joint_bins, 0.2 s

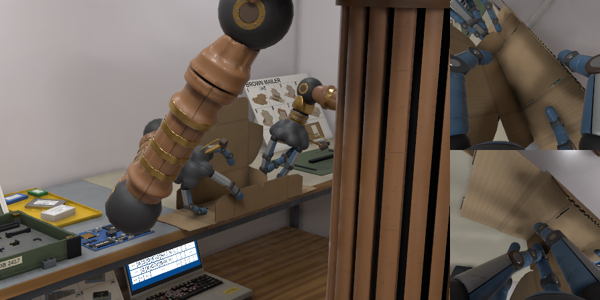R joints 52 46 -65 79 58 -85 -81, 775 -328 854, 18 34 -92, -10 94 32, 0, tips 0 28 160, 32 5 189, -1 35 190, -32 4 190. L joints 44 31 -76 97 61 -63 47, 684 -60 873, 22 -73 -65, -97 -25 -5, 152, tips 0 87 179, 85 0 179, 0 -85 179, -74 -1 178. Torso joints 399. Base. Camera -886 924 1412, 82 -53 -23, -54 -84 1

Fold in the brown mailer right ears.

122 123 122 150 98 114 191 0 128 126 129 128 128 128 128 128 128 128 128 128 128 128 128 128 128 128 128 179 128 128 128 128 128 128 128 128 128 128 128 128 128 128 128 128
